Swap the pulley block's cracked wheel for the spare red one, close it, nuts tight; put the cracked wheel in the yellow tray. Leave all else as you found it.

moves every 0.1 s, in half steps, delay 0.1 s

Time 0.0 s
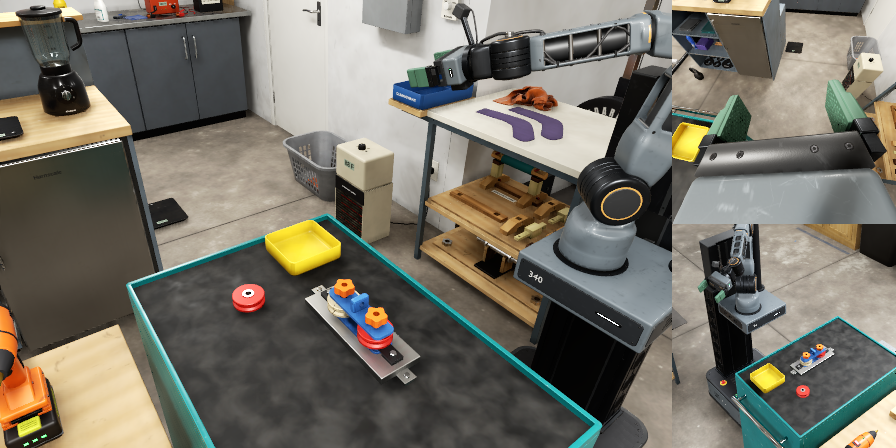C532 R548570521431529566565486575094e666545477

hold
B505500503
B517500510
B533501520
B545501528
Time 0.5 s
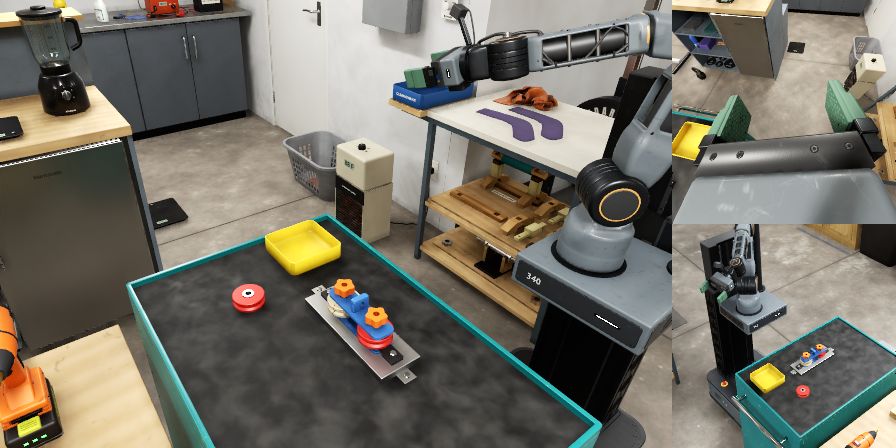C532 R544570516429529564563486576094e664545475

R496500496 B552501531
B552501530
B546501528
B535501521
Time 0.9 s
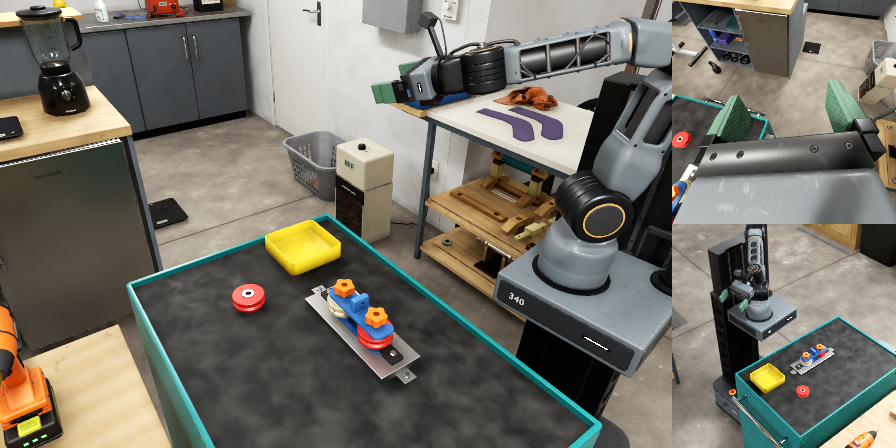C532 R524570492424529558556485581094e649545463

B519500511
R504500504
hold
hold
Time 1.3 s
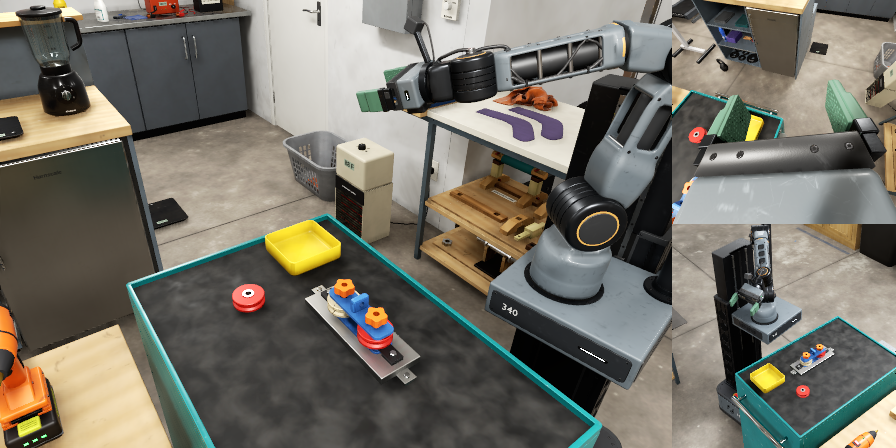C532 R519570484422529556554486583094e642545456

hold
hold
R500500500498500502500
R499504492483504507500
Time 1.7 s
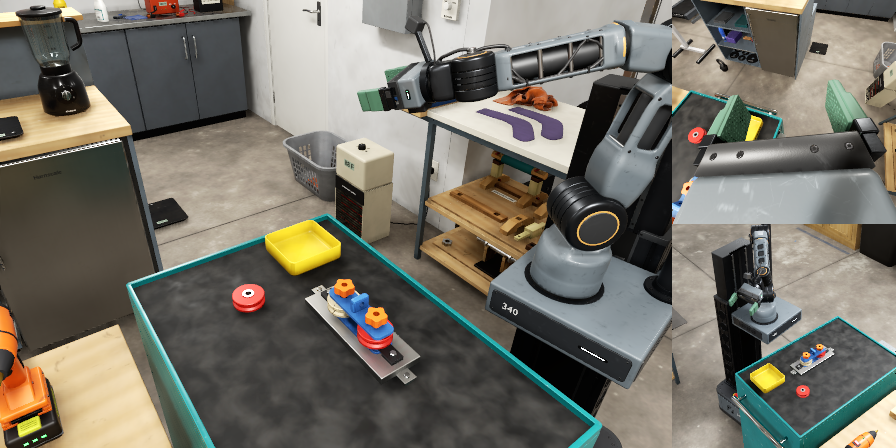C532 R519570484422529556554486583094e642545456

R497510482465510513500
R494516469442518524500
R491520459425526530500
R490522453415532532500
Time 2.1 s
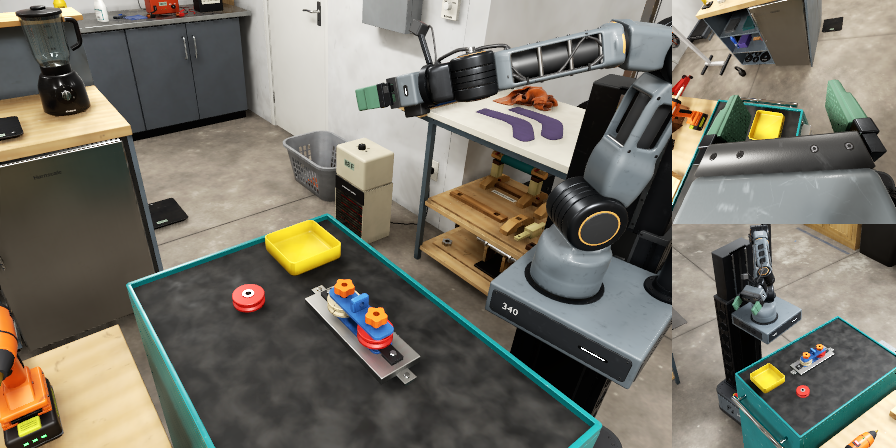C532 R518573479423536553562520576094e641545457

R492524451411536533500
R492524451409542533500
R490524451409544531500
R490526451412548527500
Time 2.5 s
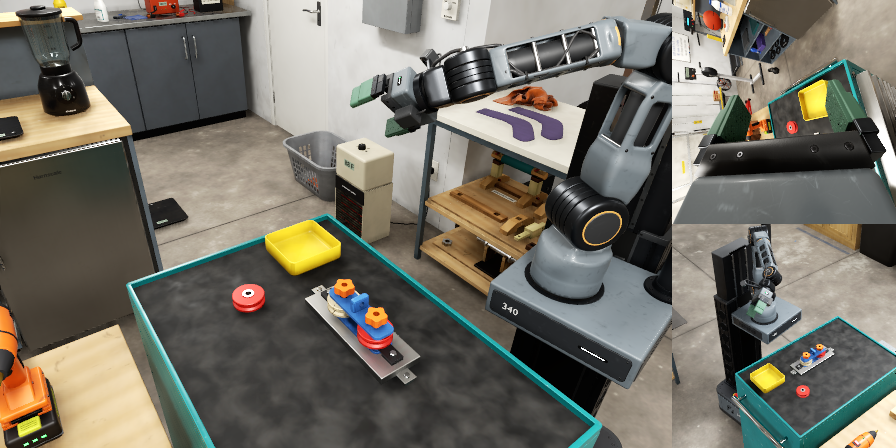C532 R516577468427550546565572525094e637544458

R492526451412550525500
R492524451414554525500
R492524451416558524500
R492526451416560520500
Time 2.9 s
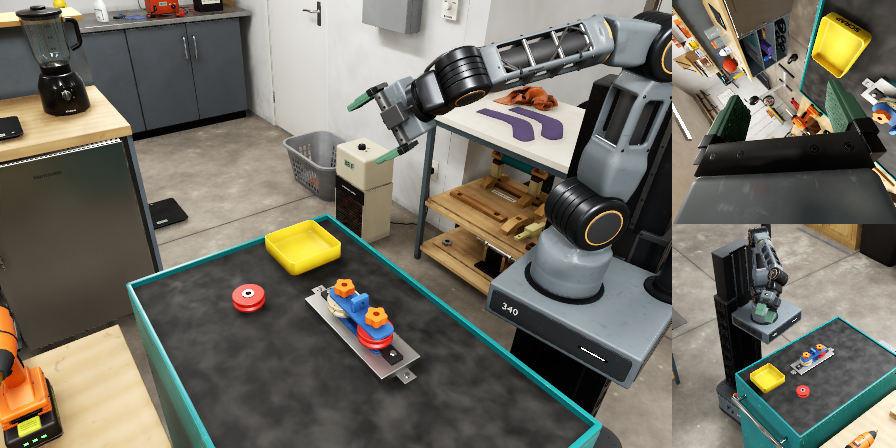C532 R515583458432563537545576452094e632543458

R492524451418562518500
R492524451421566514500
R492524449421568512500
R492524449423570510500
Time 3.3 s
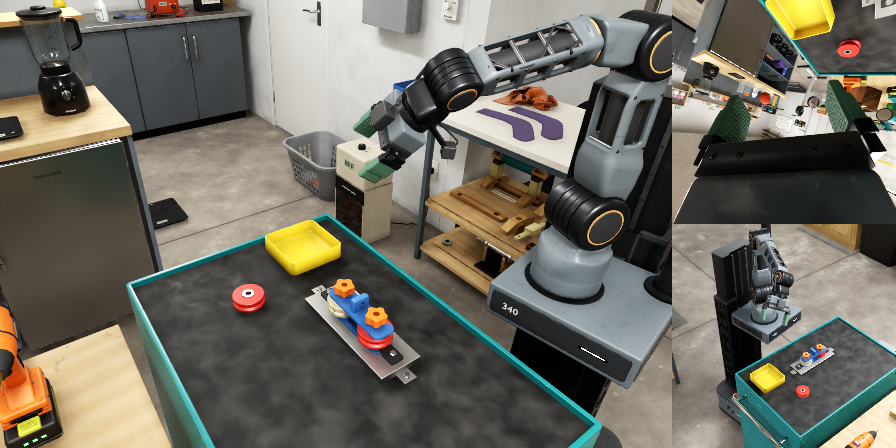C532 R513588447439574527501534406094e626542457

R494524451425572506500
R492524451428574502500
R492524451430576501500
R494526451430580499500
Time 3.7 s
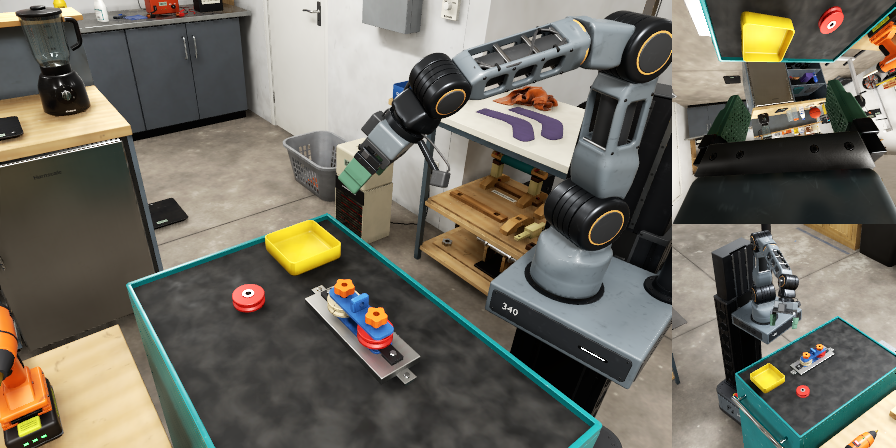C532 R511594437447583515448482416094e619542455

R494526451432582497500
R492524451436582493500
R492526451439582489500
R494526451439584485500
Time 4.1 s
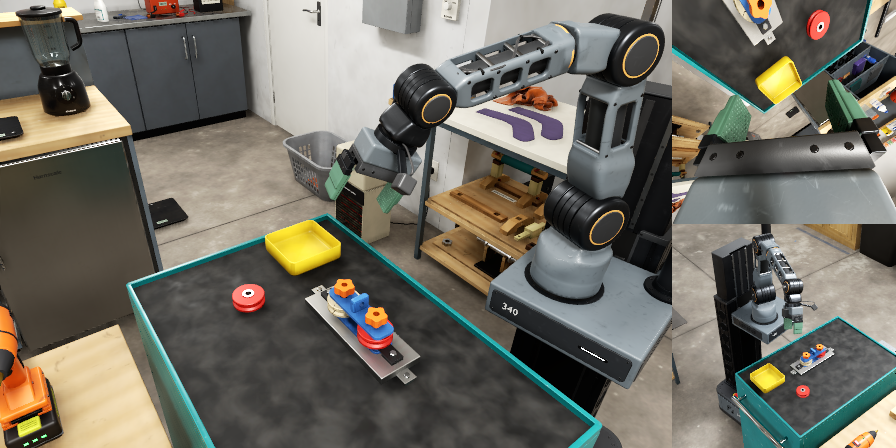C532 R509599426455589503413457477094e612543453

R494526451441586481500
R494524451445586480500
R494528451450586478500
R492534445454580476500
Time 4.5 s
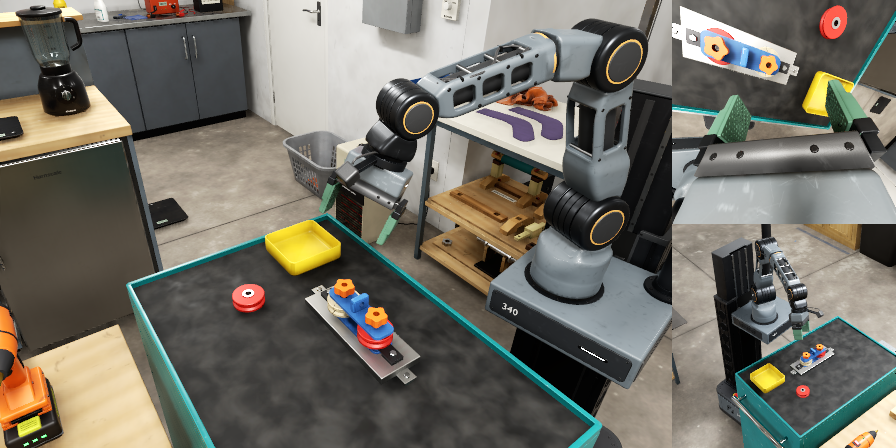C532 R508605415465593490417475550094e605545450

R490540443462568477500
R493540457477542486500
R496532478490518495500
R499518492
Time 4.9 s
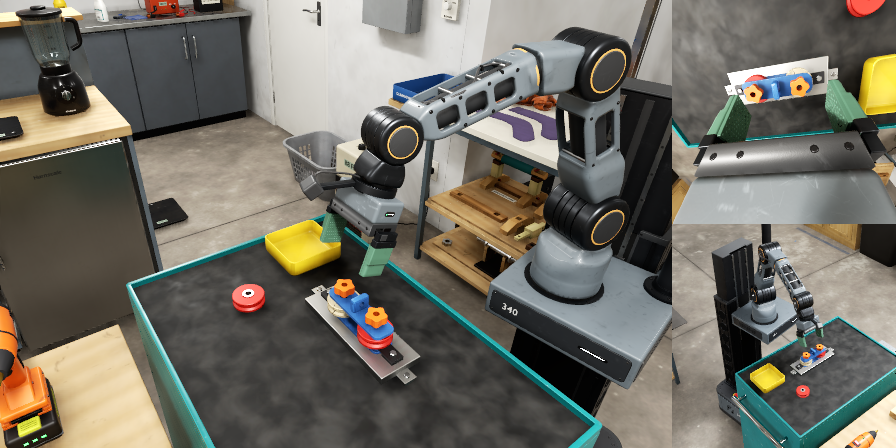C532 R506613405471594481444499583094e598547446

hold
hold
hold
hold
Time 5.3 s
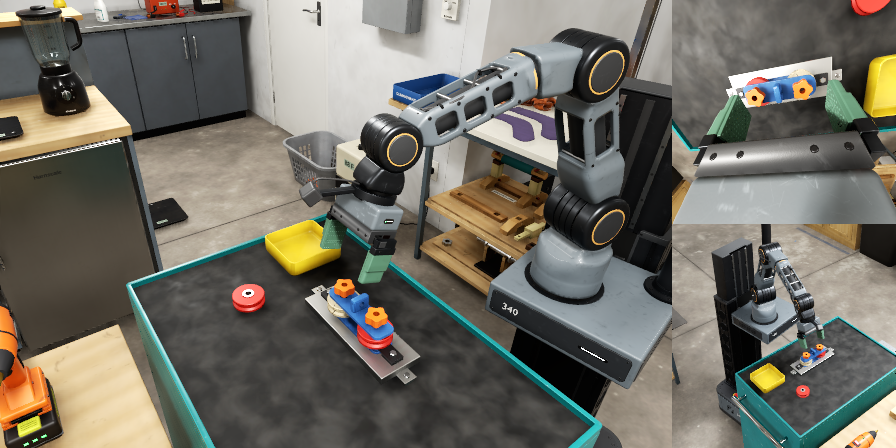C532 R506614405471594481444500583094e597547446

R500500500
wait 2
R500504504502500494460
R499510508507500490460
R497518512509500487460
R497526516512500481500
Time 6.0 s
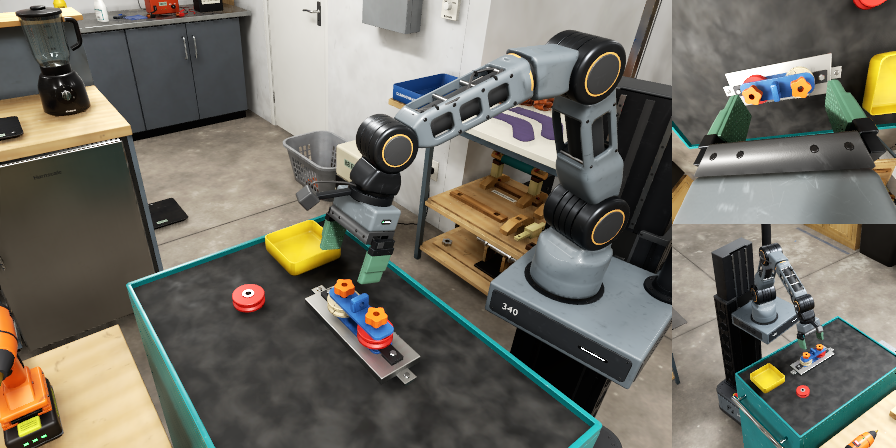C532 R506616406476596484444500583089e595548445

R494528520516500477460
R494530520518502475465
R497528518516502479500
R499526514511500483500
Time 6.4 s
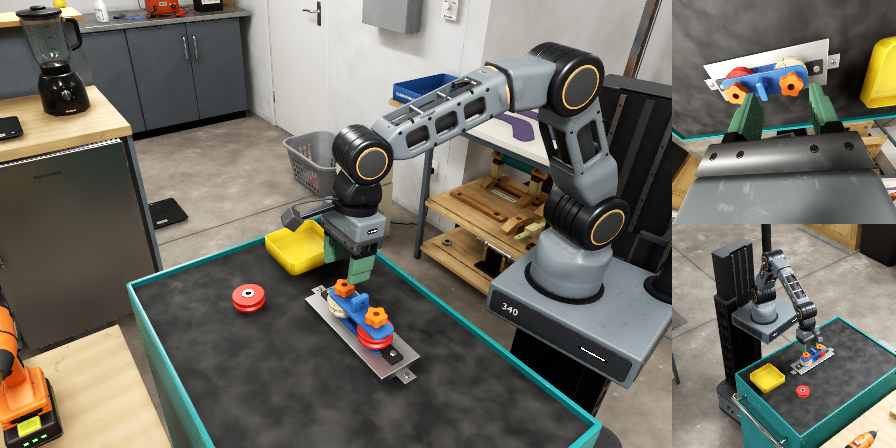C532 R505622410492600495445500583053e587552443

R499526510509500489500
R500530506505500492500
R500532502
R500532502
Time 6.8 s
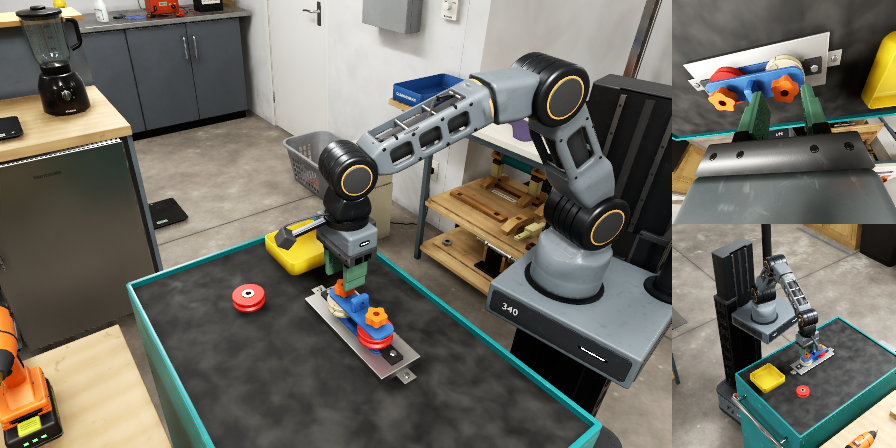C532 R505628412500600500444500583040e582555441

R500528500
R500524500500500500460
R500516498
hold
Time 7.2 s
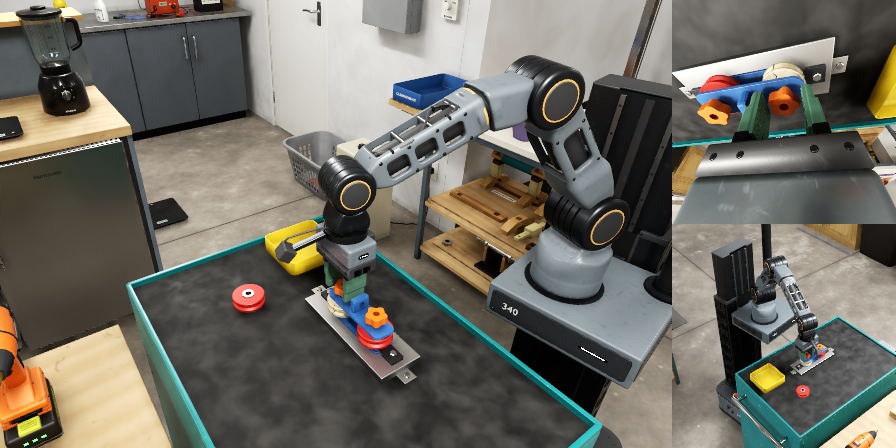C532 R505634412500600500444500583040e580557440

R500500500
hold
R500500500
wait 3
R500500500500478500500
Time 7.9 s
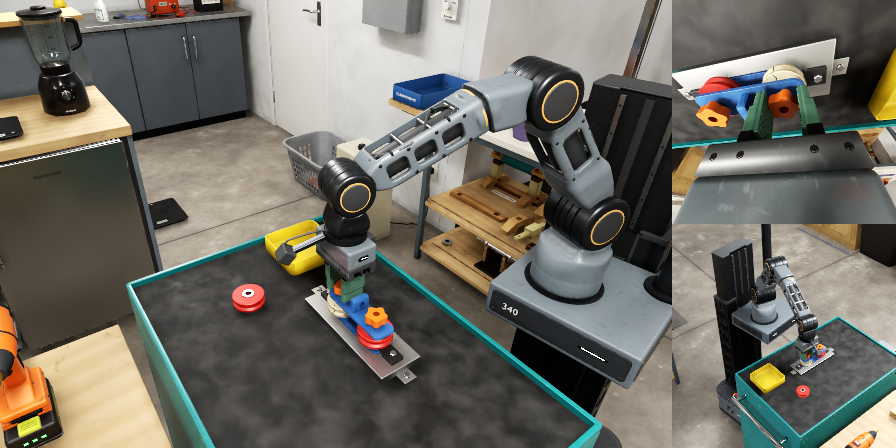C532 R505634412500600500444500583032e580557440

R500500500500450500500
R500500500500420500500
R500500500500398500500
R500500500500388502500
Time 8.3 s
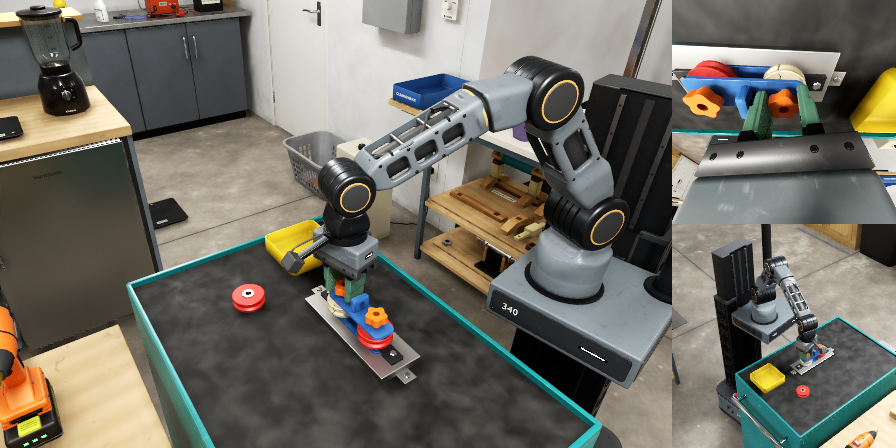C532 R505634412500600500420500561032e580557440

R500500500500388502500
R500500500502388500500
R500500500502388502500
R500500500500388502500
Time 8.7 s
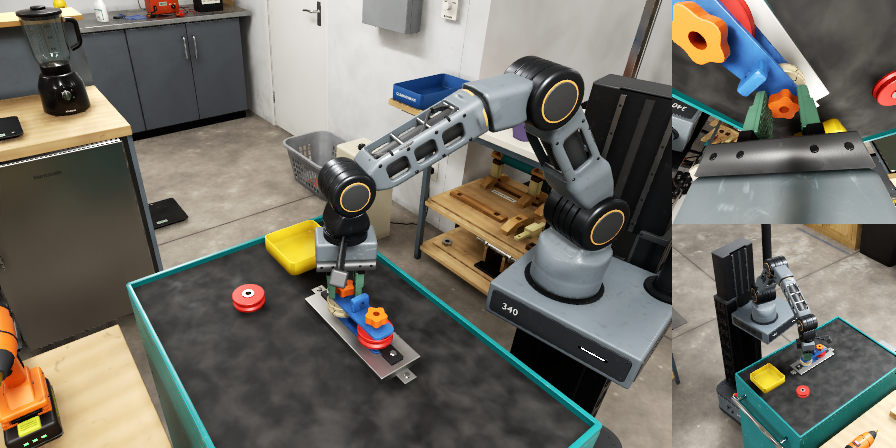C532 R505634412500600500402500482032e580557440

R500500500500388500500
R500500500500386502500
R500500500500386502500
R500500500500388500500
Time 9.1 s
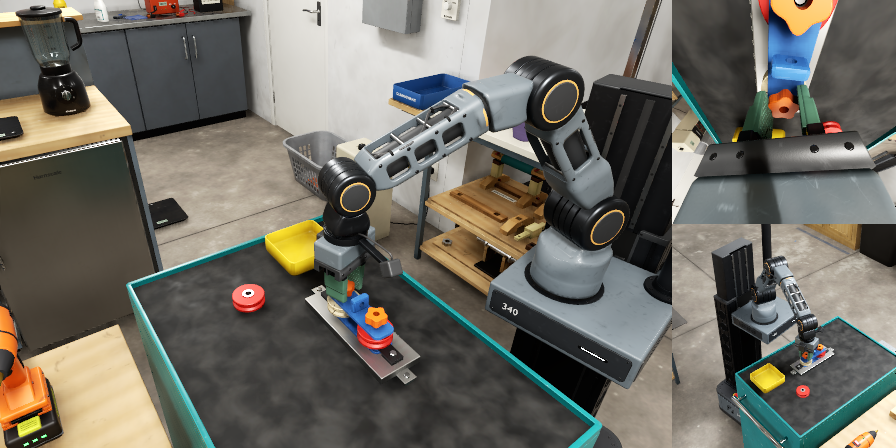C532 R505634412500600500447500415032e580557440

R500500500500388500500
R500500500500388502500
R500500500500388502500
R500500500500388500500
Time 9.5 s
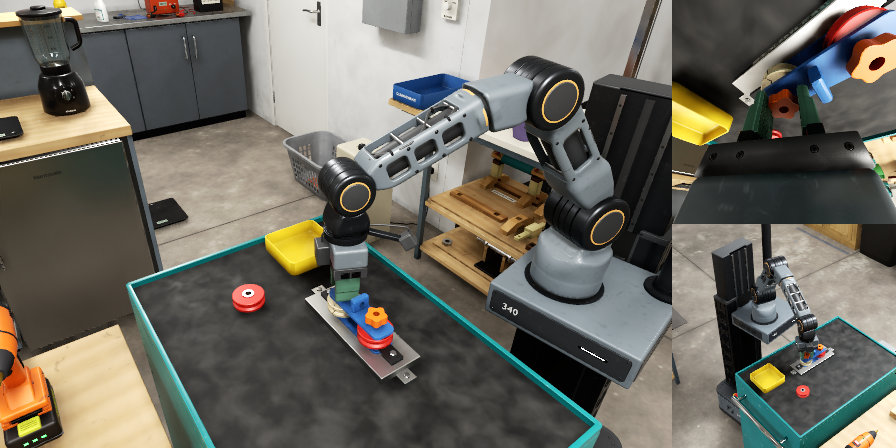C532 R505634412500600500527500404032e580557440

R500500500502388500500
R500500500502388502500
R500500500500388500500
R500500500502386500500
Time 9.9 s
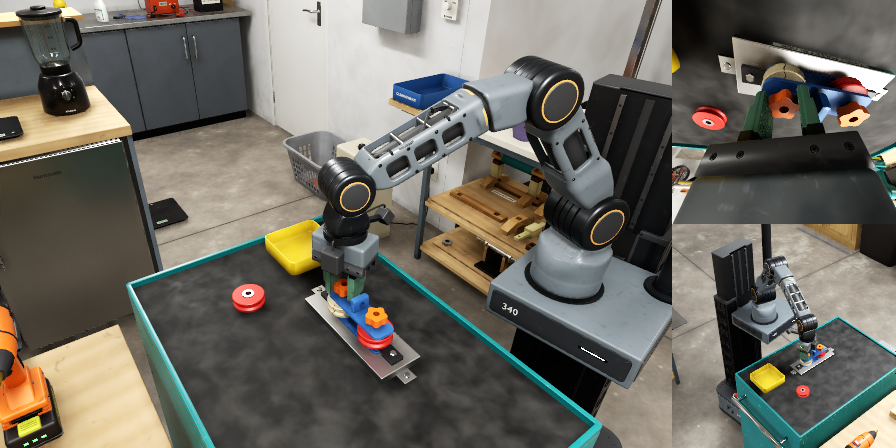C532 R505634412500600500589499455032e580557440

R500500500502386502500
R500500500500388502500
R500500500500388502500
R500500500500388502500
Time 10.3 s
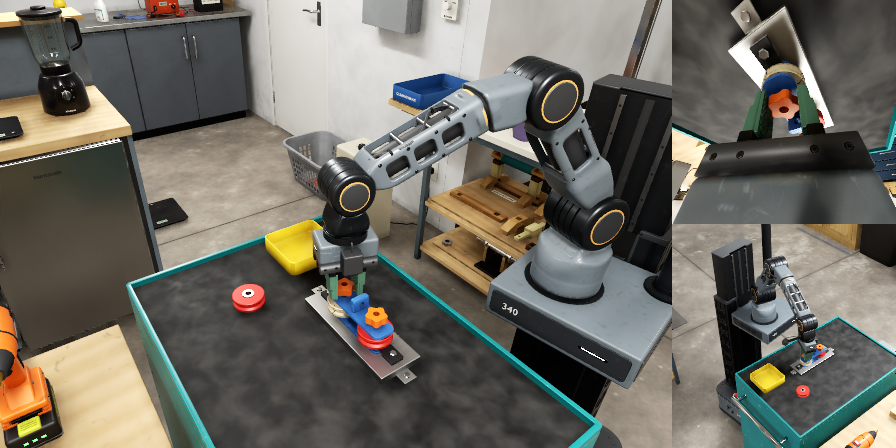C532 R505634412501600500593499536032e580557440

R500500500500388502500
R500500500500388502500
R500500500500392502510
R500500500500410502508
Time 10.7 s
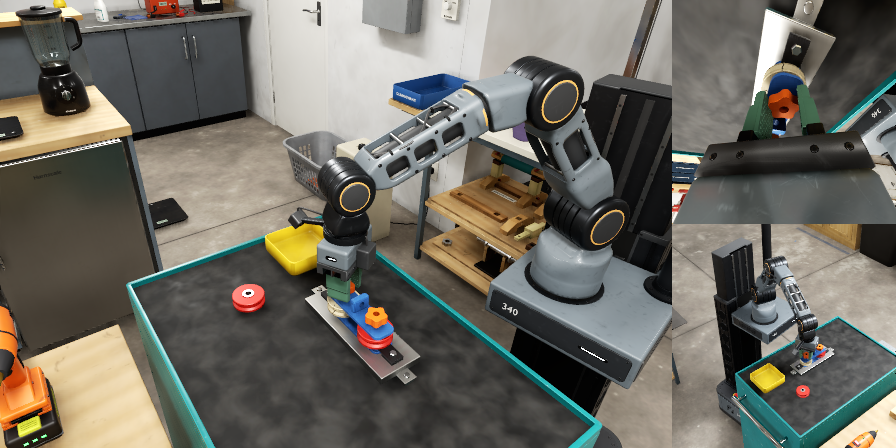C532 R505634412501600500536500593032e580557440

R500500500500434502500
R500500500500464500500
hold
hold
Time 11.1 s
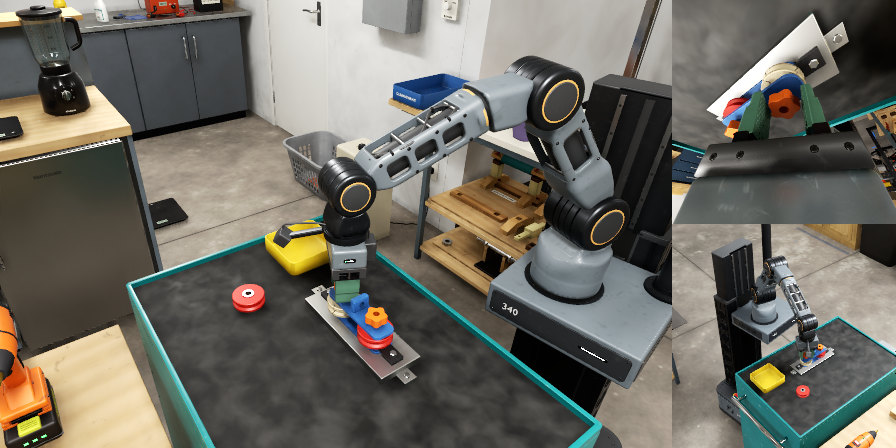C532 R505634412501600500487500599040e580557440

hold
hold
hold
R500500500500524502500
R500500500500550500500
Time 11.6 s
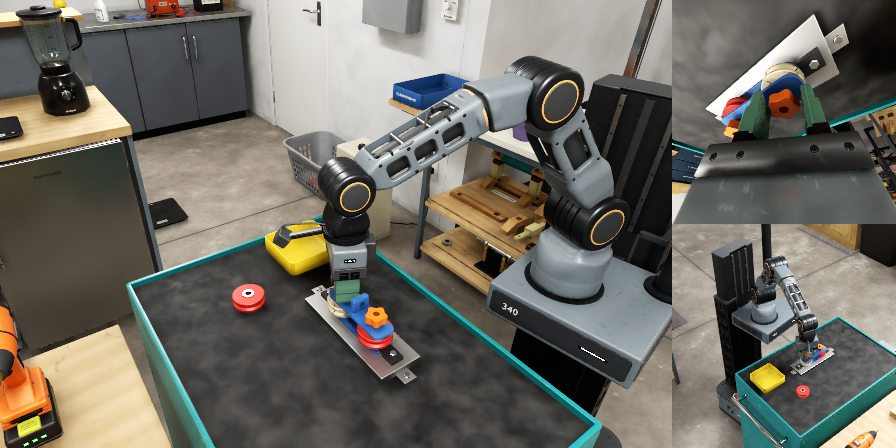C532 R505634412500600500488500599040e580557440

R500498500500578500500
R500500500500600500500
R500500500498610500500
R500500500498612500500
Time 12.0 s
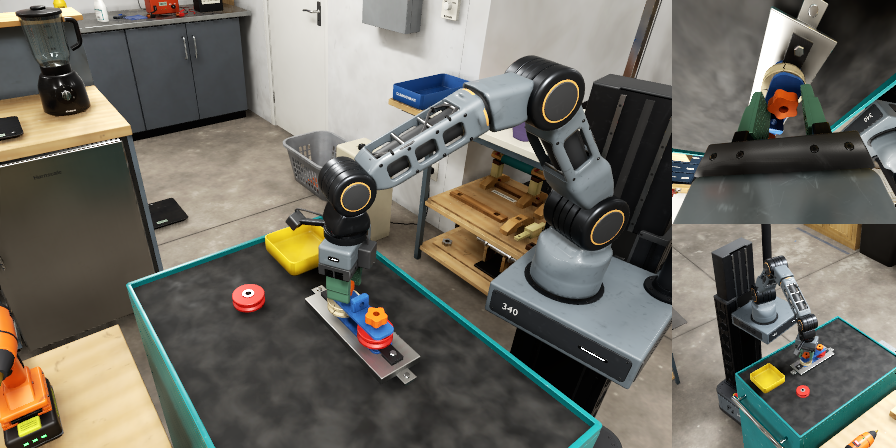C532 R505634412500600500549500587040e580557440

R500500500500612500500
R500500500500612500500
R500500500500612500500
R500500500500612500500
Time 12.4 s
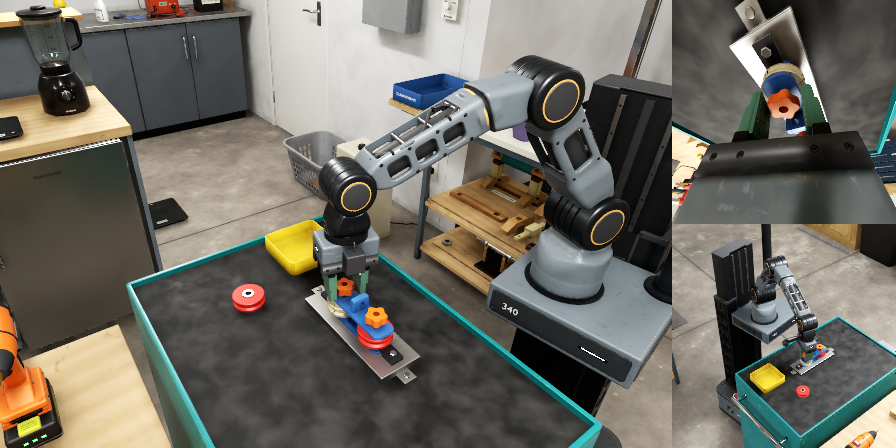C532 R505634412500600500597500523040e580557440

R500500500498612500500
R500500500498612500500
R500500500500612500500
R500500500500612498500
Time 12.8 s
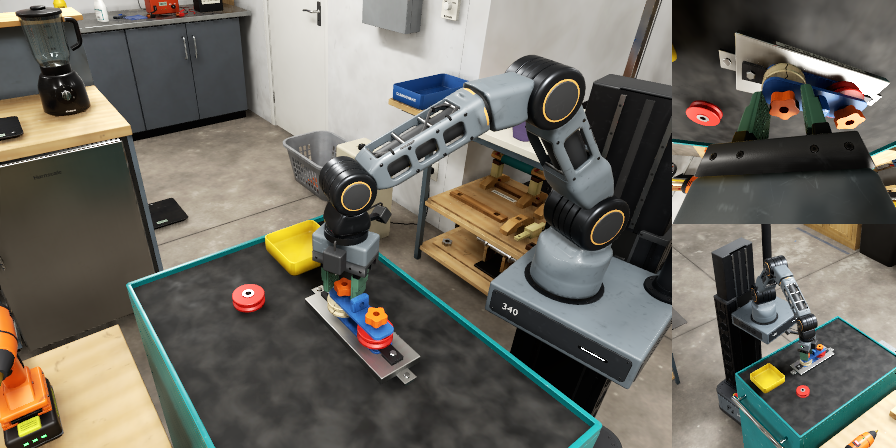C532 R505634412500600500582500443040e581556440

R500500500498612500500
R498500500498612500500
R500500500500612500500
R500500500500612500500
